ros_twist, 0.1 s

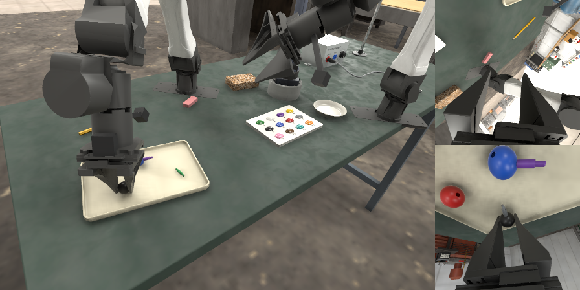R 497 -301 23, 38 8 -92, -23 97 -1, 22. L 262 -104 167, -5 -81 -59, 29 -57 76, 50. Camera 790 -109 375, -78 -9 -61, -16 99 6

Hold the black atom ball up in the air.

right_twist: {linear: {x: 0.009, y: -0.001, z: -0.010}, angular: {x: 0.00, y: -0.04, z: 0.01}}
right_gripper: {position: 0.012}
left_twist: {linear: {x: 0.000, y: 0.000, z: 0.000}, angular: {x: 0.00, y: 0.00, z: 0.00}}
left_gripper: {position: 0.050}
